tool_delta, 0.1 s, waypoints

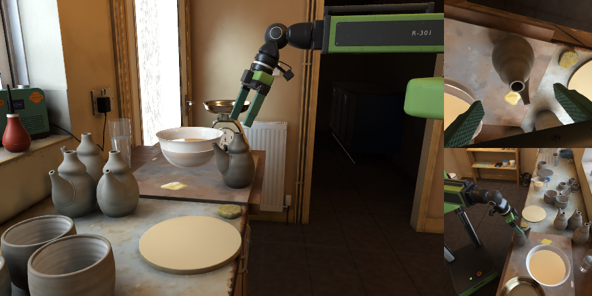R 56 169 970, -40 91 -12, 28 0 -96, 110. Camera 388, 0 26 97, 100 0 0

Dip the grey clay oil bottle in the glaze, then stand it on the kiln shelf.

R520500546500500500500
